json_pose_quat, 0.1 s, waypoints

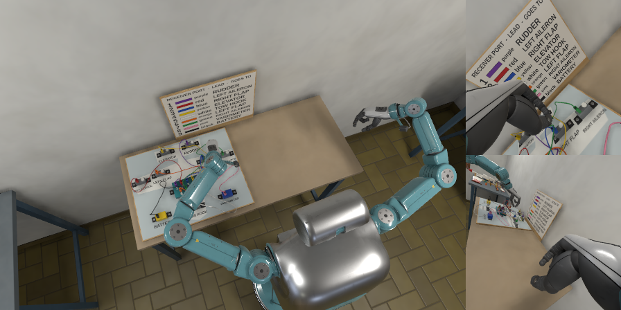R 474 -389 242, -4 31 -95, 75 64 18, 15, tips 15 26 124, 15 68 126, 7 44 74. L 608 244 166, 18 1 -98, -98 10 -18, 0, tips 16 -40 121, 17 -54 122, 7 -44 72. Base. Camera 28 336 1356, 41 -13 -90, -33 -94 -2
{"right": {"position": [0.474, -0.389, 0.242], "rotation": [0.082, -0.403, -0.901, -0.135], "gripper": 0.015, "thumb": [0.015, 0.026, 0.124], "index": [0.015, 0.068, 0.126], "middle": [0.007, 0.044, 0.074]}, "left": {"position": [0.608, 0.244, 0.166], "rotation": [0.071, -0.669, 0.737, -0.056], "gripper": 0.000, "thumb": [0.016, -0.040, 0.121], "index": [0.017, -0.054, 0.122], "middle": [0.007, -0.044, 0.072]}, "base": [0.000, 0.000, 0.000]}

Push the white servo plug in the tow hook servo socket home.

{"right": {"position": [0.475, -0.390, 0.242], "rotation": [0.082, -0.408, -0.899, -0.134], "thumb": [0.015, 0.025, 0.125]}, "left": {"position": [0.591, 0.262, 0.176], "rotation": [0.095, -0.654, 0.747, -0.074], "thumb": [0.017, -0.039, 0.121], "index": [0.017, -0.055, 0.122]}}
